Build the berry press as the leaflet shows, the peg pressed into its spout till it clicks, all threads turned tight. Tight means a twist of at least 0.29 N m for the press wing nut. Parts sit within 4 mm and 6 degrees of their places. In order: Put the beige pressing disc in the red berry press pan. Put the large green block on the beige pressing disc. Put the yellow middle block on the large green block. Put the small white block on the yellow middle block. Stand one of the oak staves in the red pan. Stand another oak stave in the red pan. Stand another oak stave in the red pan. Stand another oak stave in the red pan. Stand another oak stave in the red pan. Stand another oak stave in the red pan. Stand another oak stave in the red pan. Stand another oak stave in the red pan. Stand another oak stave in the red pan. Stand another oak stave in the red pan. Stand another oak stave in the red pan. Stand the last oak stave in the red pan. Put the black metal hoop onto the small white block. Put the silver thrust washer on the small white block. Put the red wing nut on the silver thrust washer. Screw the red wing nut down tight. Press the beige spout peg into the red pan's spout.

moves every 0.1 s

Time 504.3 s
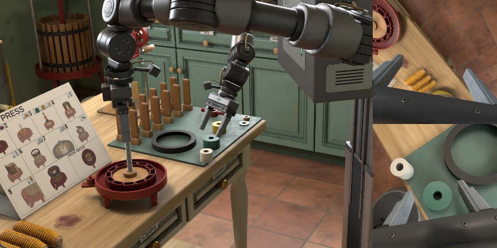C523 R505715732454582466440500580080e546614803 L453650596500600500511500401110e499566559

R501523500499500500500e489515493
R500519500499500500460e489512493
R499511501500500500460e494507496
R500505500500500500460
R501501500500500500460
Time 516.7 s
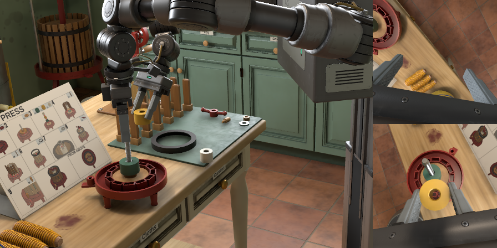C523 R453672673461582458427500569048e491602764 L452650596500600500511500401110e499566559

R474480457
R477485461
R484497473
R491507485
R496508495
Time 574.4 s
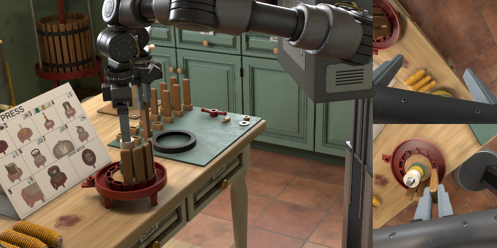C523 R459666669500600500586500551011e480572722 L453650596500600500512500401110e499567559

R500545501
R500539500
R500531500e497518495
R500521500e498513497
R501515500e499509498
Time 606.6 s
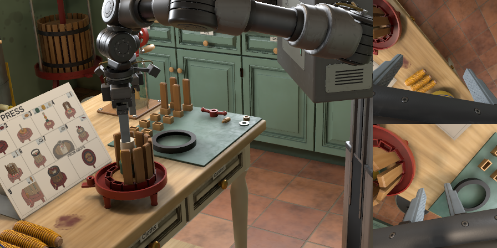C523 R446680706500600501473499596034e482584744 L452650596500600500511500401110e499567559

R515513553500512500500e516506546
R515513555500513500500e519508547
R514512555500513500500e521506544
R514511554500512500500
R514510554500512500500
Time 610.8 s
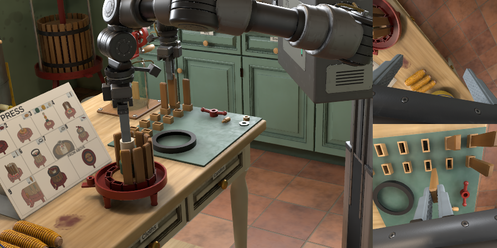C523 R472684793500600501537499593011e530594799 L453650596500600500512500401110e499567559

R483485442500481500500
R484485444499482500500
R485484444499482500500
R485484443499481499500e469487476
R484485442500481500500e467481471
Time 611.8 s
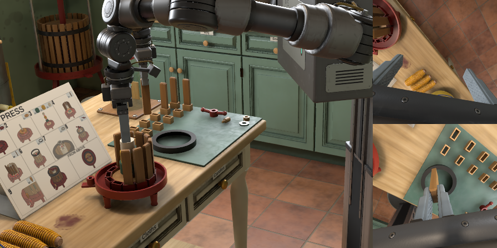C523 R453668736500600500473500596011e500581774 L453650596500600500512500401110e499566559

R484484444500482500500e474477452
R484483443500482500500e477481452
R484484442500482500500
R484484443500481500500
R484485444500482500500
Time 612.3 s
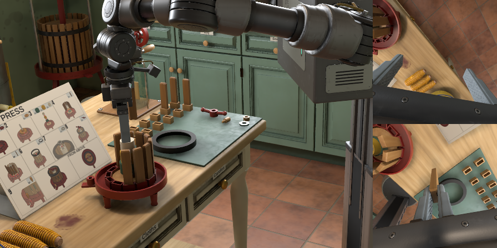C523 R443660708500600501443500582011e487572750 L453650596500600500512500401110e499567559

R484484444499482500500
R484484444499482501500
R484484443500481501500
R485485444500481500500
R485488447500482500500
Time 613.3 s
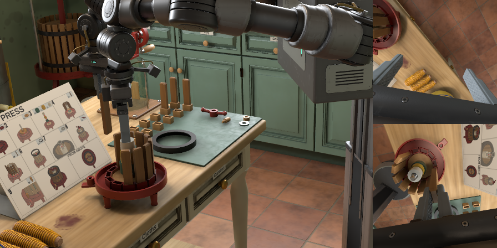C523 R430654668500600500413500549011e480571703 L452650596500600500511500401110e499567559

hold
hold
hold
R500509500
R500520501
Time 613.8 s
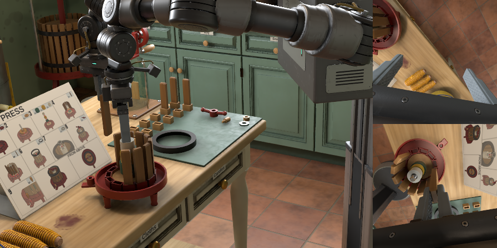C523 R430657668500600500413500550011e480571703 L453650596500600500511500401110e499567559

R500532501
R499539501
R500544501
R500543500
R500535500
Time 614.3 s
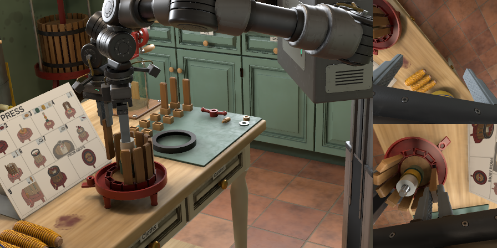C523 R430677669501600501413500550011e477584703 L452650596500600500511500401110e499567559

R501526500
R500518500
R501514500
R501512499
R500513499
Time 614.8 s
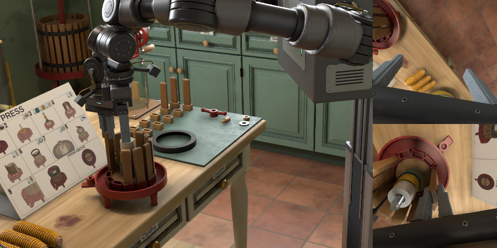C523 R430686669500600500413500550011e477591702 L453650596500600500511500401110e499567559

R500514500
R500513500500500500523
R500508501
hold
hold
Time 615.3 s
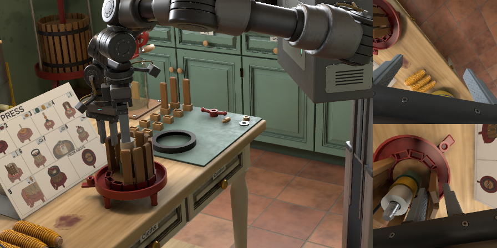C523 R430690669500600500413500550034e477595701 L453650596500600500511500401110e499567559

hold
hold
hold
hold
hold
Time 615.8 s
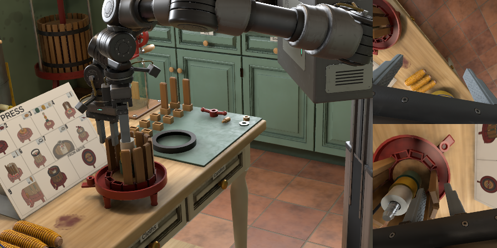C523 R430690669500600500413500550034e477595701 L453650596500600500511500401110e499567559

R500497500
R500488500
R501477500
R502464506
R503458513500501500500
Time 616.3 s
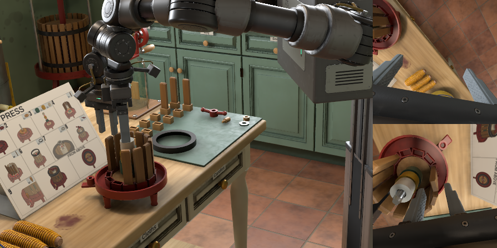C523 R430679670500600500413500550034e477588704 L452650596500600500511500401110e499567559

R505466527500507500500
R508482540500514500500e500481545
R509496552500518500500
R510505558500519500500
R511508560500519499500
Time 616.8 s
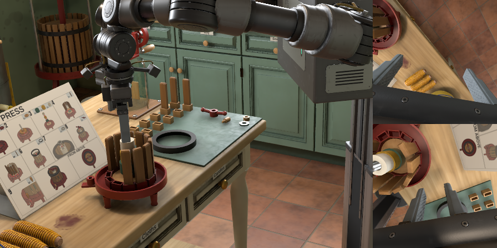C523 R436674693499600500429499571034e478580727 L452650596500600500511500401110e499567559

R511509559499518499500
R511508558500518500500
R512508559500519500500
R512508559500518500500
R511509560500518500500
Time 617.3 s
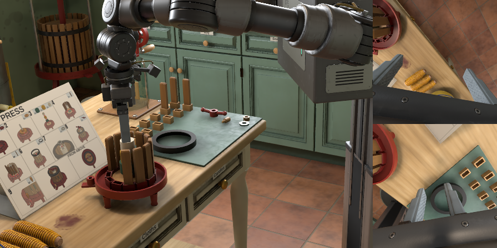C523 R443678722500600500455500589034e486583754 L453650596500600500512500401110e499567559

R511509560500518500500e520503541
R511508560500519499500e521503538
R511507558500519500500
R512508559500519500500
R512508560500518500500
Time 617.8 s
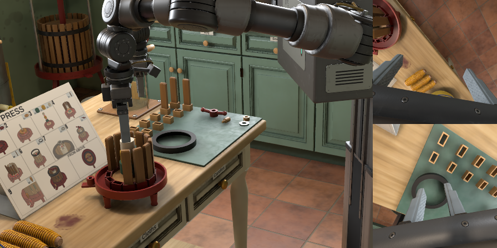C523 R450682752500600499486501599034e499586774 L453650596500600500512500401110e499567559

R511508561501518500500
R511508560501518500500
R511508558500518500500
R511509559500519500500
R511509559501519500500
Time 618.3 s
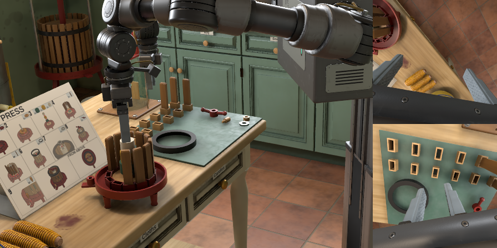C523 R457687782500600500519500598034e511591787 L453650596500600500511500401110e499567559

R511508559501518500500
R511508558500518500500
R511508557500518500500
R510507554501517500500
R508505542501513500500
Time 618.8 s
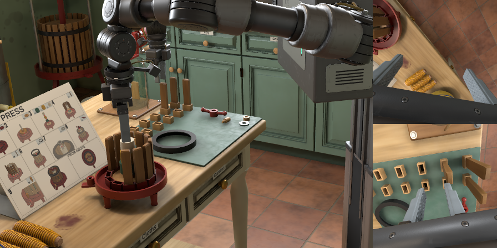C523 R464691811500600500548500588034e516596791 L453650596500600500511500401110e499567559

R506504529501509500500
R503502514
R501500505
hold
hold
R500510500
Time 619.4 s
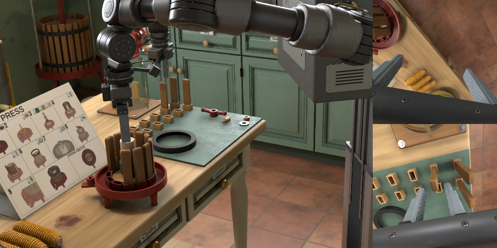C523 R465691816500600500553500585034e516598791 L453650596500600500511500401110e499567559

R499519500
R499522500
R499518499500500501466
R500511500
R501505500
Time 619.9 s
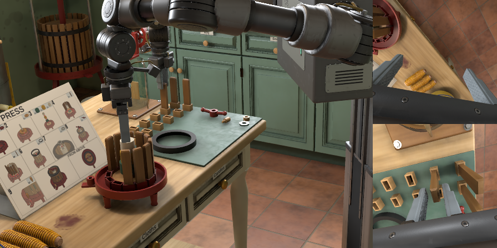C523 R465700816500600500553500585020e514603789 L452650596500600500511500401110e499567559

hold
hold
hold
hold
hold
R501489500
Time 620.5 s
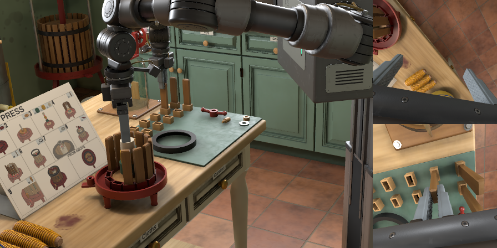C523 R465700816500600500553500585011e514603789 L453650596500600500511500401110e499567559

R500477499
R499467491499502500500
R497466481500504500500
R494472465500506499500
R491480451500508499500
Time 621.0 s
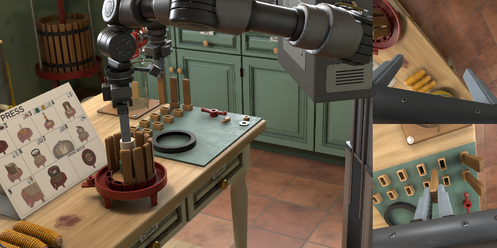C523 R463686806500600500558500582011e518595792 L453650596500600500512500401110e499567559

R489485444500510500500
R489486441499511500500
R489485441499511500500e487491489
R490485442499511500500e484489486
R489485442500510500500e481486483
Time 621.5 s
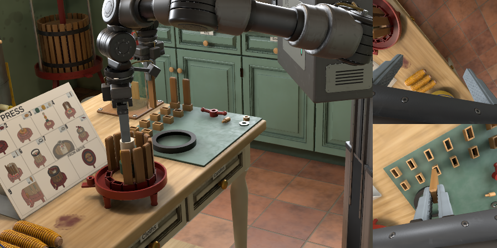C523 R456679777499600500572500569011e513591788 L453650596500600500511500401110e499567559

R490486442500510499500e478485478
R489486441499511499500e476483474
R489486442499511500500e477486473
R489484441500511500500e476487470
R490486442500511500500e477485468
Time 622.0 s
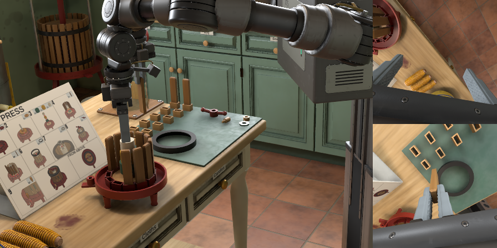C523 R449671748500600501584500554011e501583776 L452650596500600500511500401110e499567559

R490485442500511500500e476485463
R489485441499510500500e477487461
R489485441500510500500e479488459
R490486442500511500500e480486455
R490485442500511500500e482488454
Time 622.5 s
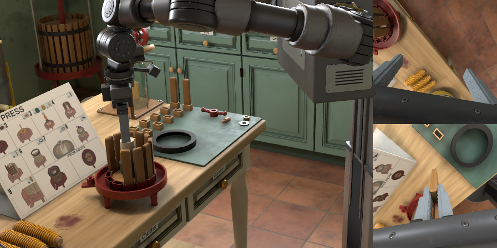C523 R442664719500600501593500538011e489576756 L452650596500600500511500401110e499567559

R490485442499510500500e485486452
R490485442499510500500e487487449
R489485442500511500500e489491447
R489486442500511500500e491495446
R489486442500510500500e495493442
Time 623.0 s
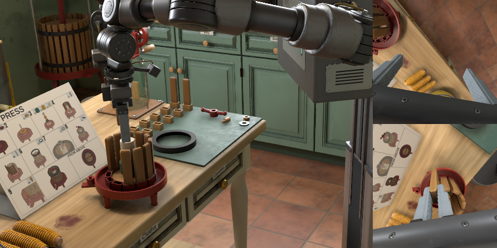C523 R435657690500600500598500520011e481571730 L452650596500600500511500401110e499566559

R490486443500510501500e499492440
R490485443500510501500e502496437
R490488446500510501500e504503438
R491493452499509500500e506508441
R494503467500506500500
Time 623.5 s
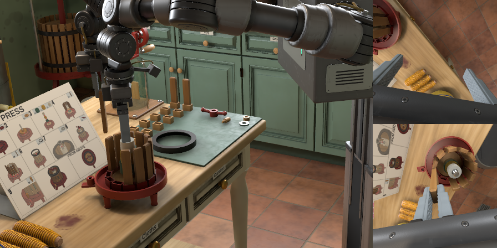C523 R429651663500600500600500503011e481571699 L453650596500600500512500401110e499566559

R497510481500503500500
R499509493
R499504499
hold
hold
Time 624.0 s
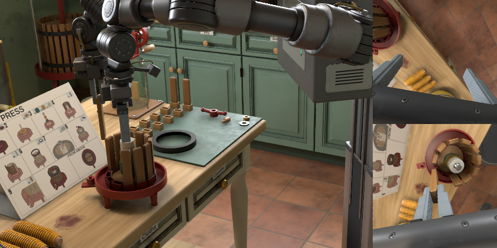C523 R428654660500600500600500501011e481574692 L453650596500600500511500401110e499567559

hold
R500509500
R500520501
R501533501
R500540501500500501500
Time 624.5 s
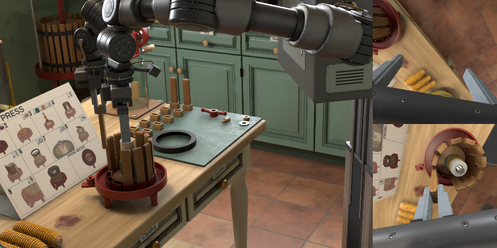C523 R428664660500600500600500501011e480579693 L453650596500600500512500401110e499567559

R500544500
R500543500
R500535500
R500526500
R500518500
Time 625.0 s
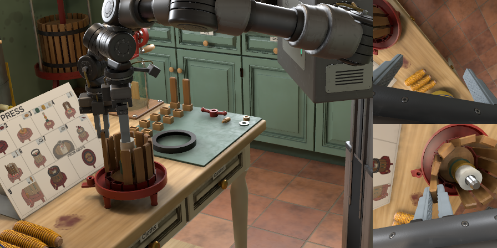C523 R428682660500600500600500501011e478592692 L452650596500600500511500401110e499567559

R500514500
R500512500
R501513500
R500514500
R500513500500500500523
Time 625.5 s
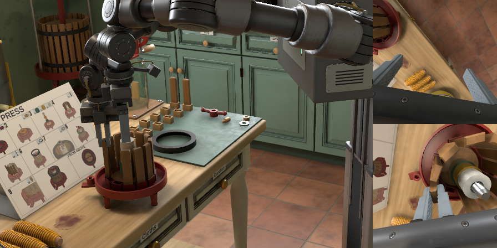C523 R428689661500600500600500501011e479597691 L453650596500600500511500401110e499567559

R500508500
hold
hold
hold
hold
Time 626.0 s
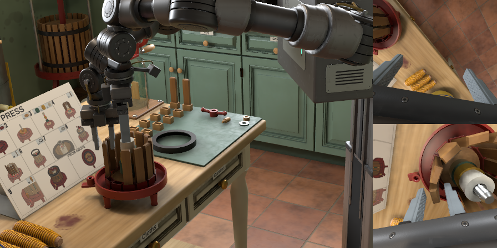C523 R428690660500600500600500501034e479599690 L453650596500600500511500401110e499567559

hold
hold
R500489500
R501478502
R503470509500499500500
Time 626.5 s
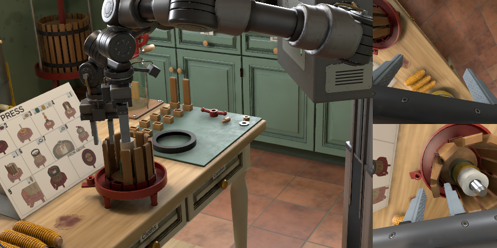C523 R428685661499600501600501501034e478596692 L452650596500600500511500401110e499567559

R507471519500497500500
R510481533500495500500e493473546
R514493546500492499500
R516501554500491499500
R517504555500490500500
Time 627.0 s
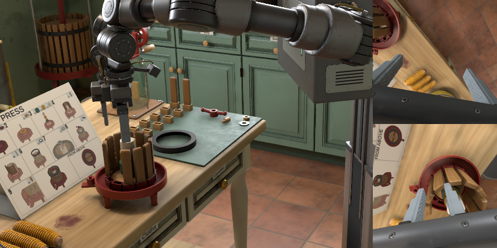C523 R435679681499600501599501513034e477584715 L452650596500600500511500401110e499567559

R518505556500490500500
R518504556500490499500
R518504556500490499500e510495552
R518505556500490499500e513494550
R517505555500491500500e516497550
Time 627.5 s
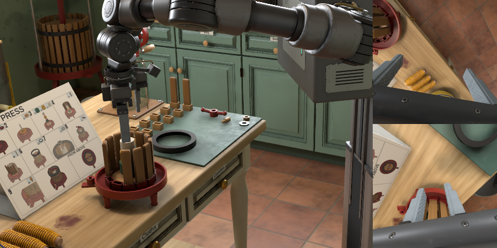C523 R445681708499600500595500531034e482581744 L453650596500600500512500401110e499567559

R518506556500491500500e519506553
R518505556500490500500
R517505556500490499500e524509549
R517505556500491499500e526510546
R517505556500491500500
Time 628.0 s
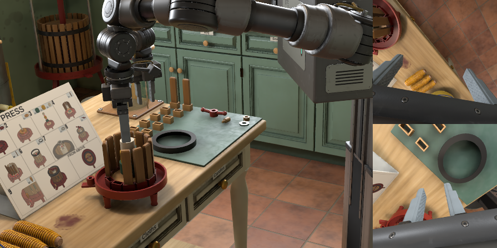C523 R455684736500600500589500546034e495585769 L452650596500600500511500401110e499567559

R518505556501490500500
R518505555501490500500e532511539
R518504555500490500500
R517505556500491500500
R517505556500491500500
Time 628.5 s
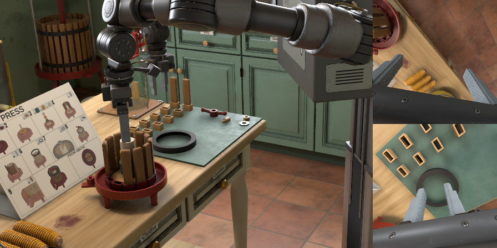C523 R465686764499600500580501560034e512589788 L453650596500600500511500401110e499566559

R517505555501490500500
R518505555501490500500
R517504555500490500500
R517504556500491500500
R517505555500491500500
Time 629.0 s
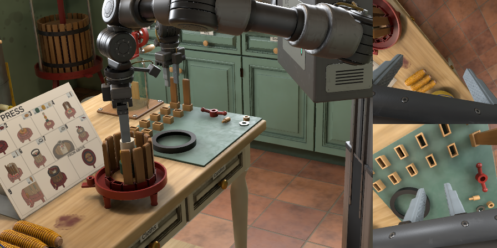C523 R476689792500600500568501573034e529592798 L453650596500600500512500401110e499566559

R518505555501490500500
R518505555501490500500
R516504553501491500500
R515504549500492500500
R511503538500493500500
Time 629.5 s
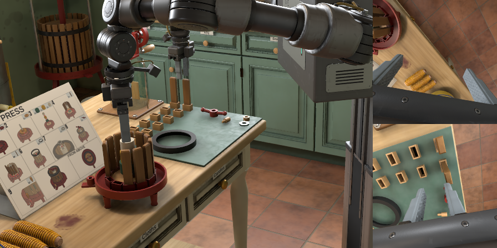C523 R485691818500600499556501583034e538595802 L453650596500600500511500401110e499566559

R508502526501495500500
R504501513
hold
hold
hold
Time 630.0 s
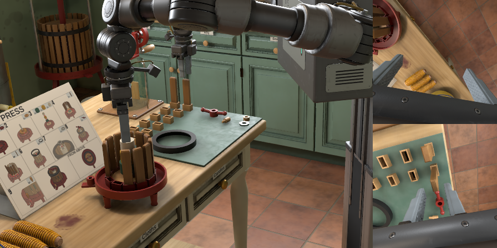C523 R487692823500600500553500585034e539596803 L453650596500600500511500401110e499566559

hold
R500510500e498507498
R500519500e495511498
R501522500
R499518499500499500466
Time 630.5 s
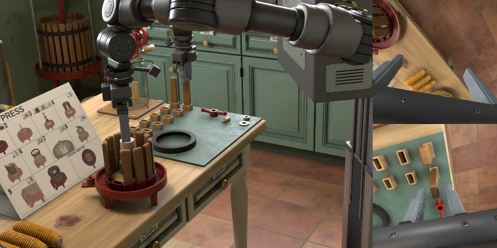C523 R487698823500600500553500585034e537599802 L452650596500600500511500401110e499566559

R500511500
R500505499
hold
hold
hold
hold
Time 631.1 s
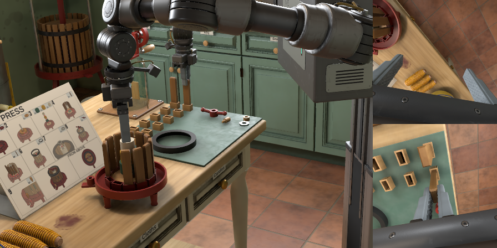C523 R487701823500600500552500585011e536600801 L453650596500600500511500401110e499566559

hold
R500488500
R500477499
R498468492500501500500
R496466481499502500500
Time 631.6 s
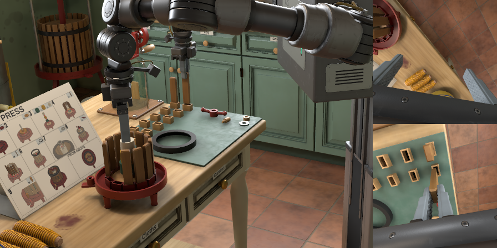C523 R486691821500600500553500585011e539598803 L453650596500600500511500401110e499566559

R491471465500503500500
R487479453500504500500
R484484445500504500500
R483485442499504499500
R484486442499504499500e478492489
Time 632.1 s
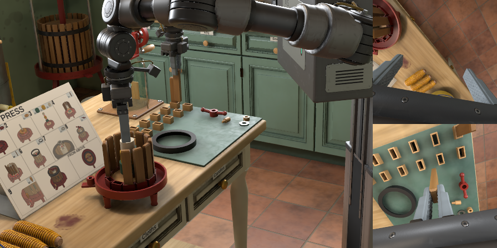C523 R478681796500600500559500581011e537595802 L453650596500600500512500401110e499566559

R484485442499505500500e476491488
R485485443500505500500e474487486
R485485442500504500500e470484482
R484485443500504500500e468480478
R484485443499505500500e468479475
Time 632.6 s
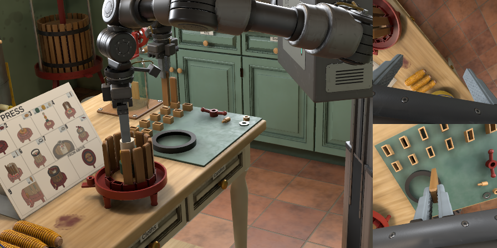C523 R469674768499600501565500576011e522588794 L453650596500600500511500401110e499567559

R484485443499505500500e467482472
R485484442499504500500e466480468
R485485442500504499500e466481465
R484485444500505500500e468484463
R484485442500505500500e469486460
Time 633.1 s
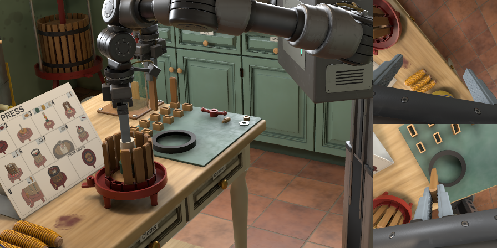C523 R459666739500600501571500570011e504578778 L453650596500600500511500401110e499567559

R484485443499504500500e472481457
R484485443499504500500e474481454
R484484443500504500500e476485453
R485484443500505500500e478490452
R485485443500505500500e481491451
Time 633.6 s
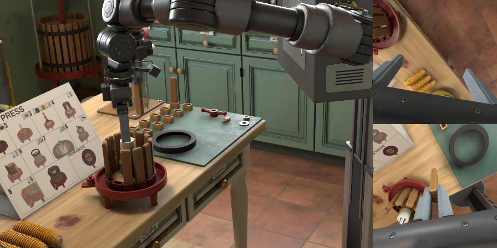C523 R450658711500600500577500564011e490570756 L453650596500600500511500401110e499567559

R485486443500504500500e485487448
R484485443500504500500e488484444
R484484443500504501500e491487443
R485485444500505501500e493494444
R485485443499505500500e496497442
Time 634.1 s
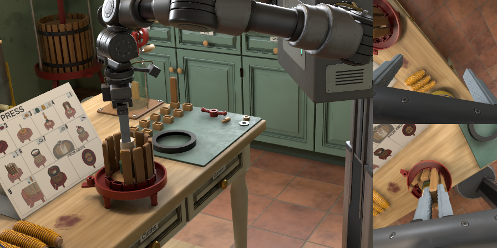C523 R440651682500600500582500558011e482565728 L453650596500600500512500401110e499567559

R484485443499505500500
R484486443500504500500
R485489445500504501500
R488500452500504501500
R490512463500503501500
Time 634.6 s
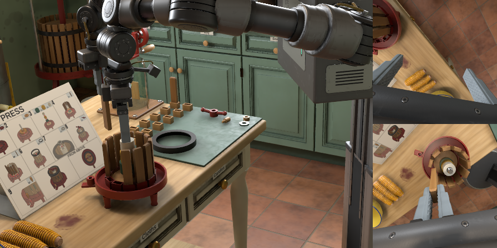C523 R432647656500600500586500552011e482567694 L453650596500600500511500401110e499567559

R493521479
R496522492
R498515499
hold
hold
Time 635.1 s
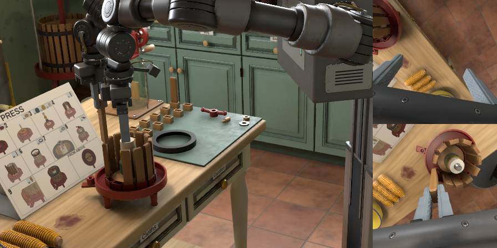C523 R430654652500600500586500551011e483575686 L452650596500600500511500401110e499567559

hold
hold
R500509500
R500520501
R500533501
